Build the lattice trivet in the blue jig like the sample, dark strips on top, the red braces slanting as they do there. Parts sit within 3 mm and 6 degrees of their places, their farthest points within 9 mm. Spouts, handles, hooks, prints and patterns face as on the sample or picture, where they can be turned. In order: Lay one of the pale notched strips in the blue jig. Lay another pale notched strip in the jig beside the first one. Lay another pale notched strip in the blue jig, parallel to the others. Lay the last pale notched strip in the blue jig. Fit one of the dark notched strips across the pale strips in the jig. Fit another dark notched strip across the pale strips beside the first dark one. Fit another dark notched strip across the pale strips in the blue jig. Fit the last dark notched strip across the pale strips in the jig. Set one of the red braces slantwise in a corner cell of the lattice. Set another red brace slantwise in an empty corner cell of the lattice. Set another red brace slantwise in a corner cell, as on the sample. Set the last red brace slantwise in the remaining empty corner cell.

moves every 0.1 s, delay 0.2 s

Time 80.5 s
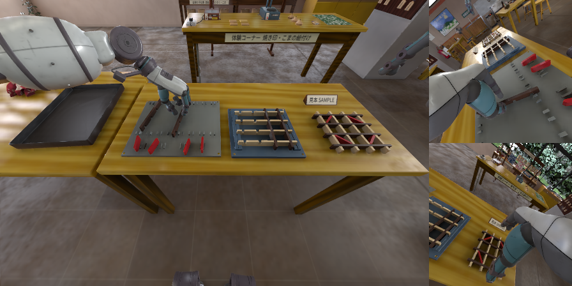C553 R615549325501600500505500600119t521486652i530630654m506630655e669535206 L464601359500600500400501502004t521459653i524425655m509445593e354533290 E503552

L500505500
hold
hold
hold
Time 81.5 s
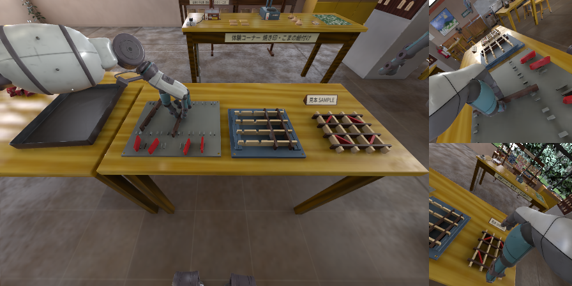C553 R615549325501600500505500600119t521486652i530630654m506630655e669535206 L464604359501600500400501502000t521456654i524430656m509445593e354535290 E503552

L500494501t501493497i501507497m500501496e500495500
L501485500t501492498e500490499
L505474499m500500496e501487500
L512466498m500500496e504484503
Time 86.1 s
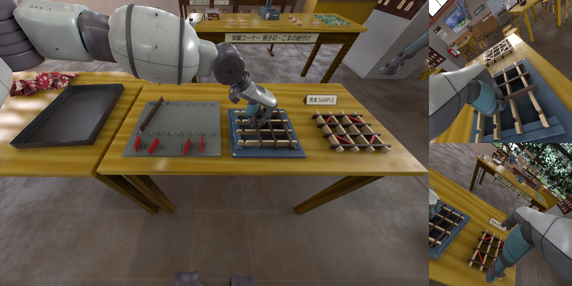C553 R615549325501600500505500600119t521486652i530630654m506630655e669535206 L539602343505600501401505488000t520454653i525432655m509444579e402521322 E503552

hold
L500505501t506477492i505523490
L500504502
hold
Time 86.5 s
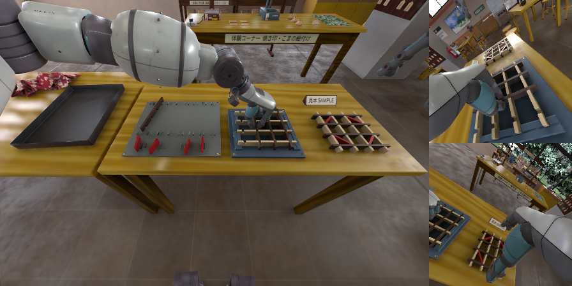C553 R615549325501600500505500600119t521486652i530630654m506630655e669535206 L539603343506600501401506489000t520454653i525432655m509444579e402522322 E503552

Lt504482494i503517493
L500503502t501494498i501506498
L500502502t500501500i500499500
L500501501
L499500501t500501500
L500499501i500500499
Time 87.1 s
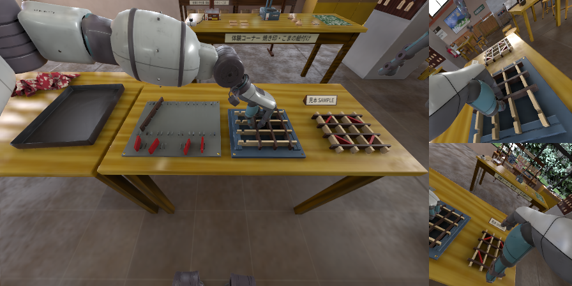C553 R615549325501600500505500600119t521486652i530630654m506630655e669535206 L539603343505600501401505489000t520455653i524431655m509444579e402522322 E503552

L500498501t500503500i499498500
L500496500t501505500i499494500m500501503
L500494500t501504500i499494500m500501504
L500487500t501501500i499497500m500501509e498491498
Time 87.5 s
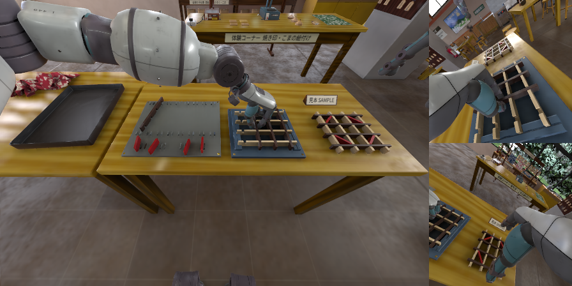C553 R615549325501600500505500600119t521486652i530630654m506630655e669535206 L539603343505600501401505489000t520457653i524429655m509444579e402522322 E503552

L496481501t501499500i500499500m500500506e494489496
L481479504500501500500m499499505e481492491
L463483507m499500503e466500485
L450487511499502501500m500500503e458505481
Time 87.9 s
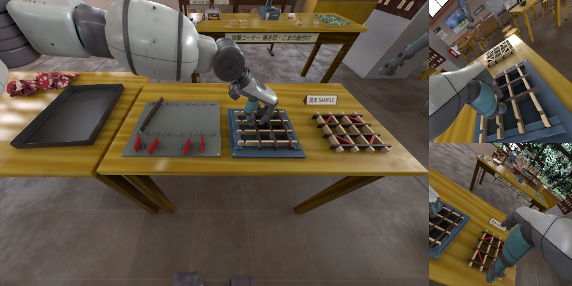C553 R615549325501600500505500600119t521486652i530630654m506630655e669535206 L538598343505600501401505489005t521460653i524424655m509445587e401519321 E503552

L445491512499503501500m500500502e457510479
L445495512500503501500m500500502e458510477
L445497512500503501500e462511477
L445497512499503502500m500501502e463512476
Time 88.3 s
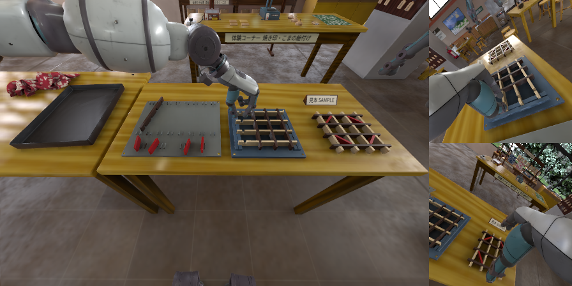C553 R615549325501600500505500600119t521486652i530630654m506630655e669535206 L520592347505600501400505492005t521459653i524424655m509445591e385520314 E503552

L444500512499503502500e466512476
L444499513500503502500e471508477
L444500513500503502500e473508477
L444501512499503502500e476508478
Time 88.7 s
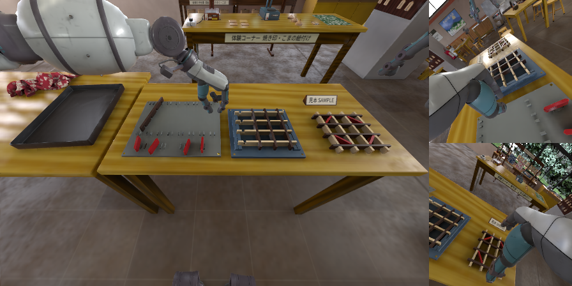C553 R615549325501600500505500600119t521486652i530630654m506630655e669535206 L497591353504600501400504496004t521459653i524424655m508446593e369525303 E503552

L444501512499503501500e477508478
L444502512500503501500e479506478
L444504512500503502500e482506480
L445502513500503502500e484504481
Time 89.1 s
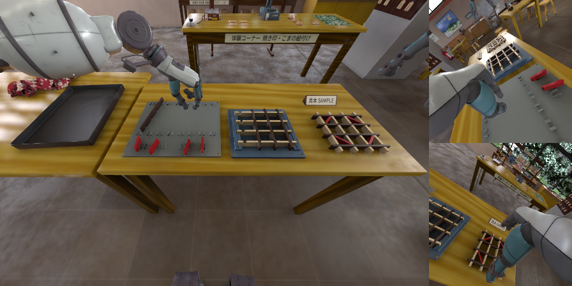C553 R615549325501600500505499600119t521486652i530630654m506630655e669535206 L473590358503600501400503501004t521459653i524424655m508446593e357528293 E503552

L445507511499503502500e487508485
L448507512500503502500e489506487
L452509511e490504487
L464510509500501501500
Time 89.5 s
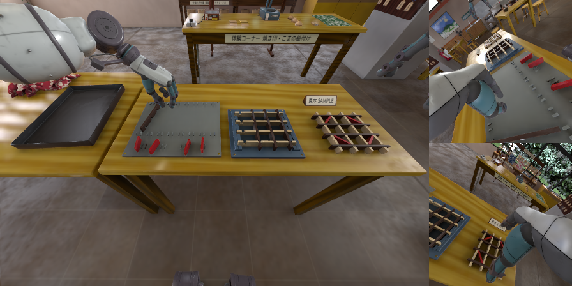C553 R615549325501600500505500600119t521486652i530630654m506630655e669535206 L449593364501600501400501505004t521459653i524424655m508446593e349532285 E503552

L477510505
L490508502
hold
hold
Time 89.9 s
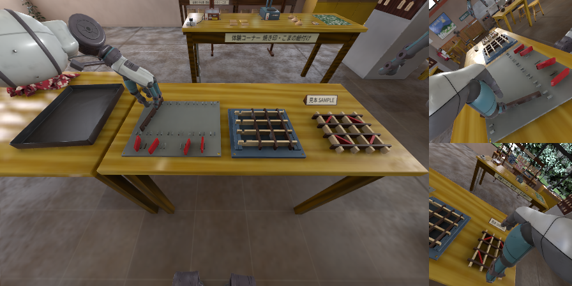C553 R615549325501600500505500600119t521486652i530630654m506630655e669535206 L433596367501600501400501507004t521459653i524424655m508446593e346534280 E503552

L501500500
L500501500
L500506500
L501510500
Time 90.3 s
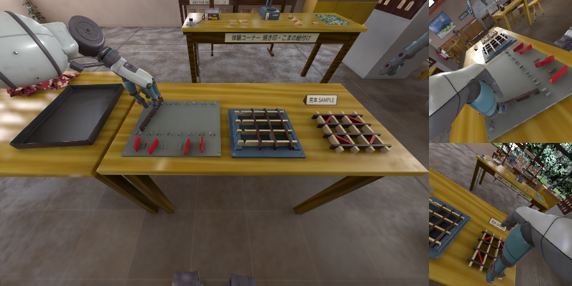C553 R615549325501600500505500600119t521486652i530630654m506630655e669535206 L433597367500600501400500507004t521459653i524424655m508446593e346534280 E503552

L501513500
L500513500
L500508500
hold
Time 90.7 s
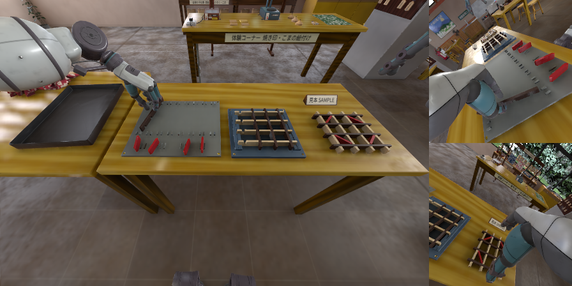C553 R615549325501600500505500600119t521486652i530630654m506630655e669535206 L433601367500600501400500507004t521459653i524424655m508446593e346535281 E503552

hold
L500500500
Lt500499500i500502500
L500501500t500495500i500505500
hold
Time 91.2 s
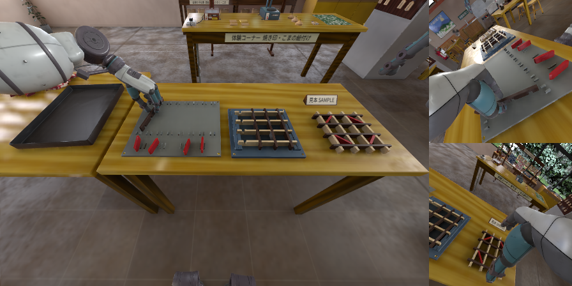C553 R615549325501600500505500600119t521486652i530630654m506630655e669535206 L433603367500600501400500507004t521459653i524424655m508446593e346536281 E503552

L500501500t500496500i501505500
Lt500496500i501505500
Lt500498499i500503499m500500499
L500499500t501495498i501505498m500500497
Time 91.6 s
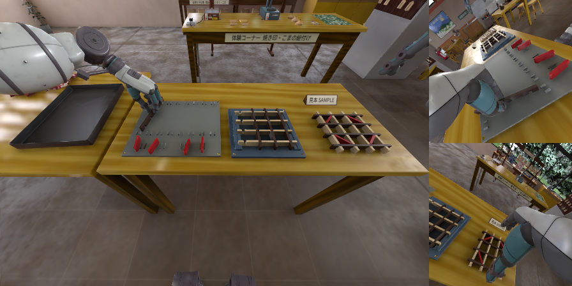C553 R615549325501600500505500600119t521486652i530630654m506630655e669535206 L433603367500600501400500507000t521455653i524429655m508446593e346536281 E503552

L500493500m500501496
L502484500t501494498i501506498m500500496e501491501
L508473498m500500496
L516466495m500500496
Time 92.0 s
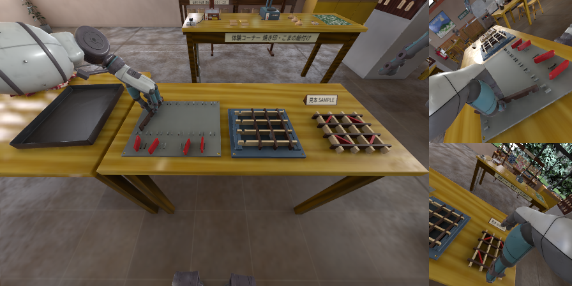C553 R615549325501600500505500600119t521486652i530630654m506630655e669535206 L433602367500600501400500507000t521454653i525430655m508446590e346536281 E503552

L531471491500499500500m500500496
L546481489499498500500e509489511
L553489488499497500500m500500497e513489516
L554491488500497500500e514490517
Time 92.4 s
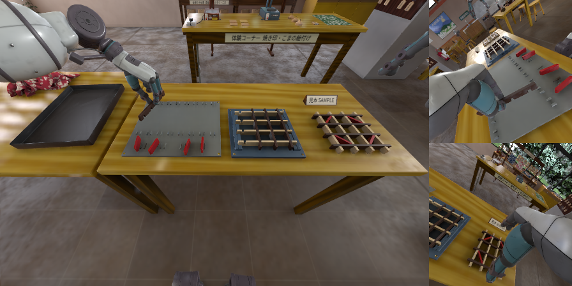C553 R615549325501600500505500600119t521486652i530630654m506630655e669535206 L440590366500600501400500507000t521454653i524430655m508446585e347532282 E503552

Re500501500 L554495486500497500500m500499497e516492518
L555494486500497500500e519490520
L554496486500497500500e522489522
L554500486500497500500e521492521
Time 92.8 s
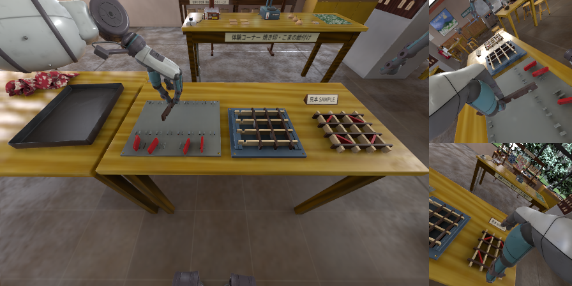C553 R615548325501600500505500600119t521486652i530630654m506630655e669535206 L462586359499600500400499502000t521454653i524430655m509446582e354527289 E503552

L554500488500496499500e523491521
L554500487500496499500e527489522
L554500487501497500500e531488524
L554502486501497500500e533490524
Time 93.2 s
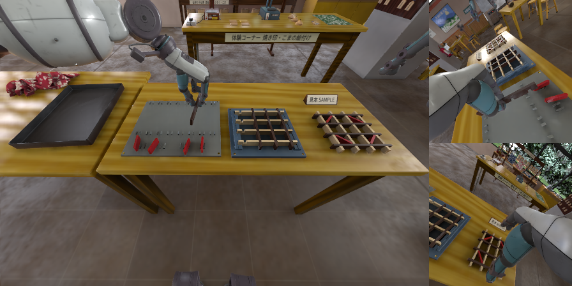C553 R615548325501600500505500600119t521486652i530630654m506630655e669535206 L485585353498600499400498497000t521454653i524430655m509445581e364522299 E503552

L554504487e535488523
L553507487500498499500e537488522
L549510488500497499500
L543514490
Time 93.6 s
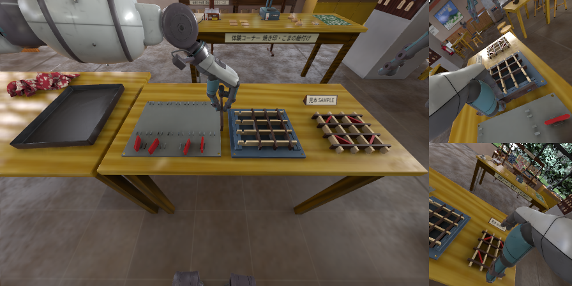C553 R615549325501600500505500600119t521486652i530630654m506630655e669535206 L508586348498600500400498493000t521454653i524430655m509445581e378518309 E503552

L526516494
L509517497
L500511500
hold
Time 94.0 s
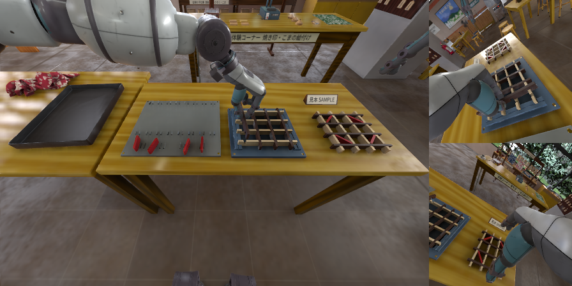C553 R615548325501600500505500600119t521486652i530630654m506630655e669535206 L526591343498600499401498490000t521454653i524430655m509445581e392515317 E503552

hold
hold
L499500499502500499500
L499501499503500498500e495496497
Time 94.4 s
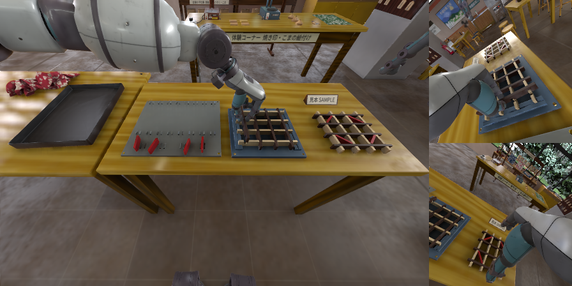C553 R615548325501600500505500600119t521486652i530630654m506630655e669535206 L526594343499600500401498490000t521454653i524430655m509445581e392517317 E503552

L499501499504500497500
L499501499504500497500
L499503498504500497500
L499502499504500497500
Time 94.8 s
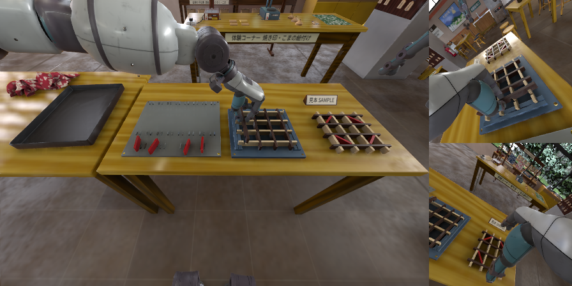C553 R615549325501600500505500600119t521486652i530630654m506630655e669535206 L526595343501600504400502490000t521454653i524430655m509445581e391517316 E503552

L499501500503500497500t503495499
L499501499503500497500
L500504499
L500507500
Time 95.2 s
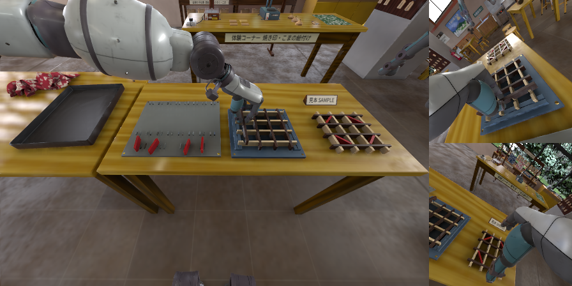C553 R615549325501600500505500600119t521486652i530630654m506630655e669535206 L526595343505599509401506490000t521454653i524430655m509445581e388518315 E503552

L500507501
L500507500
hold
hold
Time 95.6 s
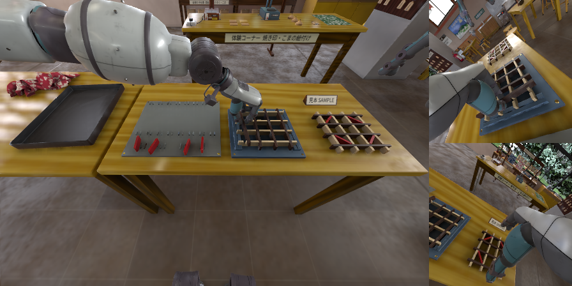C553 R615549325501600500505500600119t521486652i530630654m506630655e669535206 L526597343507599511401508490000t522454653i524430655m509445581e387519315 E503552

L500502500
hold
Lt501492498i501508498m500500501
L500502500501502500500t501485496i502515495
L500503500501504500500t502477492i504522491
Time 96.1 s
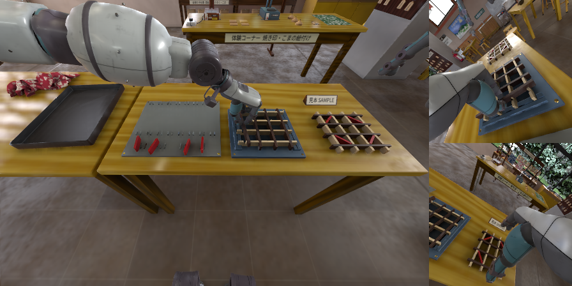C553 R615549325501600500505500600119t521486652i530630654m506630655e669535206 L526598343507599511401508490000t522455653i524430655m509445581e387520315 E503552

L500503500500505501500i504523491m500499499
L500503500500505501500i504523490m500499498e501500501
L500503500500505501500
L500504500500504501500m500500498
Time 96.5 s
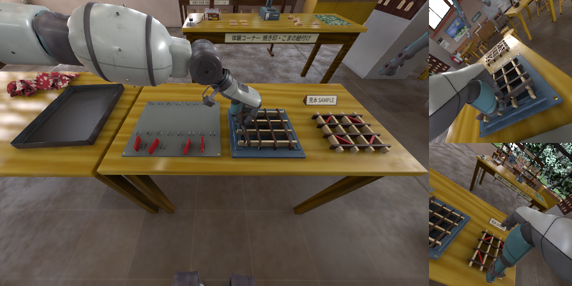C553 R615549325501600500505500600119t521486652i530630654m506630655e669535206 L526598343507599511400508496000t522453653i524431655m509444581e387521315 E503552

L500505500500503500500
L500507500
L500509500
L500510500
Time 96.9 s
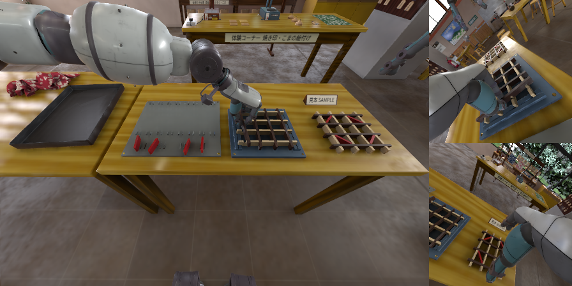C553 R615549325501600500505500600119t521486652i530630654m506630655e669535206 L526598343508599512400508501000t523453653i525431655m509444579e388521315 E503552

L500511500
L500512500
hold
hold
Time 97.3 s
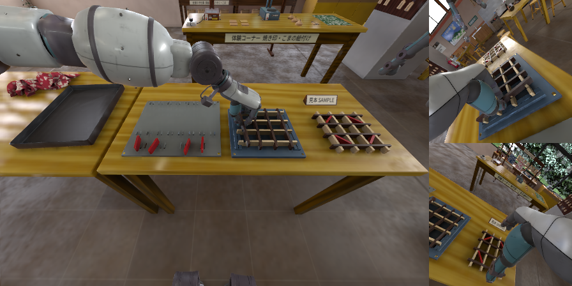C553 R615549325501600500505500600119t521486652i530630654m506630655e669535207 L526599343508599512400508501000t523453653i525431655m509444579e388522316 E503552

L500514500
L500516499
L500518500
L500520500
hold
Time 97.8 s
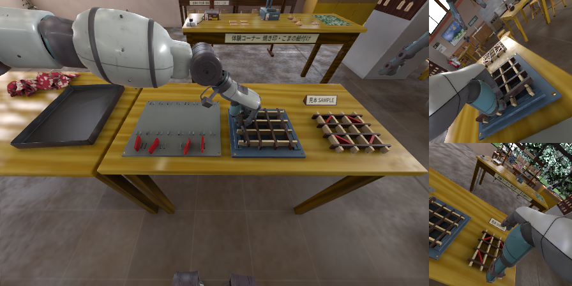C553 R615549325501600500505499600119t521486652i530630654m506630655e669535207 L526600343509599512400509501000t522453653i525431655m509444579e388523316 E503552

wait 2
L500510500t501488496i502512496
L500506500t501500500i500501500
L500504500t500501500i500499500e503498501
L500501500
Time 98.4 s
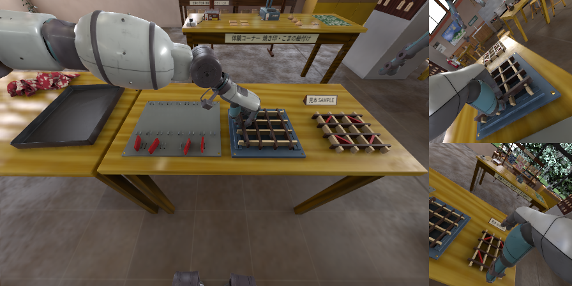C553 R615549325501600500505500600119t521486652i530630654m506630655e669535207 L526601343508599512400508501000t522454653i525431655m509444579e388523316 E503552

L500499500t500501500
Li500500499
L500497500t500503500i499497500
L500494500t500503500i499497500
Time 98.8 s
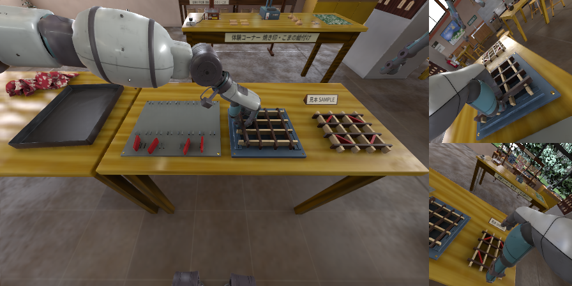C553 R615548325501600500505500600119t521486652i530630654m506630655e669535206 L526600342508599511400508501000t522456653i524429655m509444579e388522315 E503552

L500490500m500500501
L499488500499500501500i500498500m500500502
L496487501497500502500m500501508
L492487503494501504500m500501505
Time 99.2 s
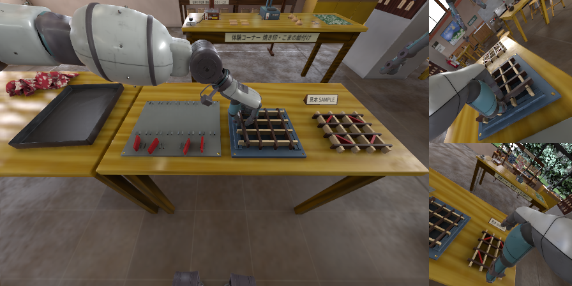C553 R615548325501600500505500600119t521486652i530630654m506630655e669535206 L526598342508599511400508501003t522459653i524426655m509444579e387521315 E503552

L489493503493501505500m500501508e501497500
L490500503493501505500m500500507e502499501
L494505502495500503500m500500506e503503502
L498507500e503504502
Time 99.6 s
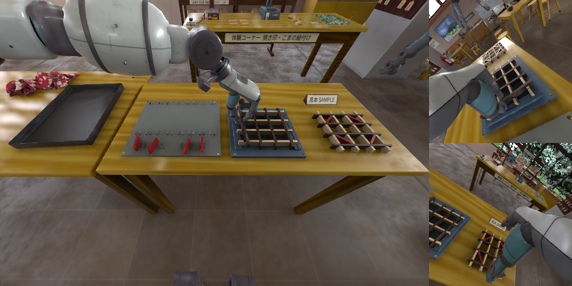C553 R615548325501600500505500600119t521486652i530630654m506630655e669535206 L522594343503600504400503502003t522459653i524425655m509446586e387520315 E503552

L500508500m500500502e501503501
L500507500m500500501e502501501
L499510500
L499512500i499498501
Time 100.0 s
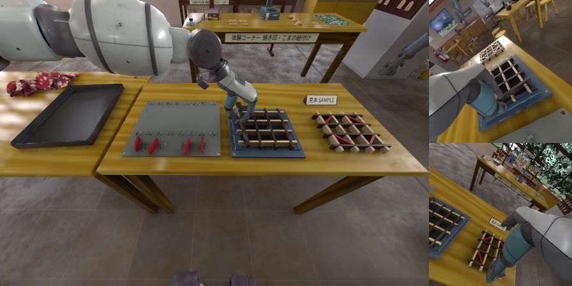C553 R615549325501600500505500600119t521486652i530630654m506630655e669535206 L521596343500600500400500502003t522459653i524426654m509446592e388521315 E503552

L499512500i499497501
Li499496501
Li499495502
L498512500i499494502
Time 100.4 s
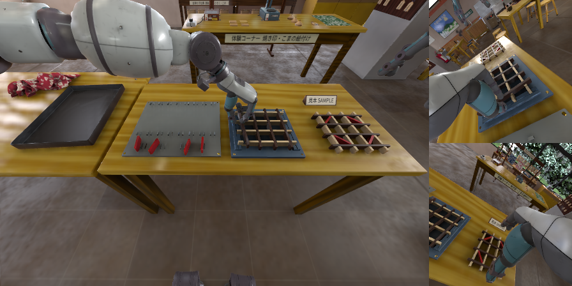C553 R615549325501600500505500600119t521486652i530630654m506630655e669535207 L521596344502600500400502501002t522459653i524427654m509446593e388522316 E503552

hold
L499514500i499493502
L499516499
L499516499i499492502
hold
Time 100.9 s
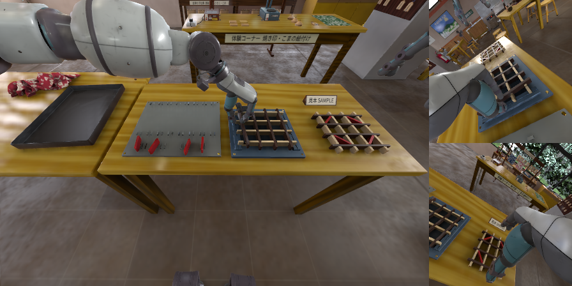C553 R615549325501600500505500600119t521486652i530630654m506630655e669535207 L521596344502600500400502501002t522459653i524427654m509446593e387523316 E503552

Li499491502
Li498490502
L499515499i498490503
L499507499i498490503
L499500499i498489503
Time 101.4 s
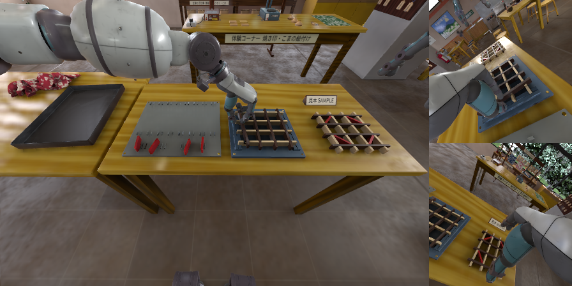C553 R615549325501600500505500600119t521486652i530630654m506630655e669535207 L521596344502600500400502501002t522459653i524427654m509446593e387523316 E503552

L501496498
L501495497
L501496494i501503499e500493499
L500500492i501507498e500494499
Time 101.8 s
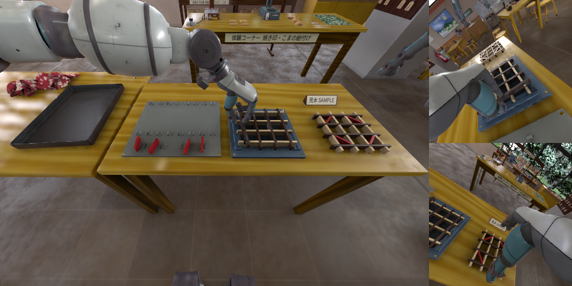C553 R615549325501600500505500600119t521486652i530630654m506630655e669535206 L521595342501600500400501501007t522459653i522417657m509446593e387522315 E503552

L500504495e501498500
L500507499i500504499
L500507500
L500508500i500501500
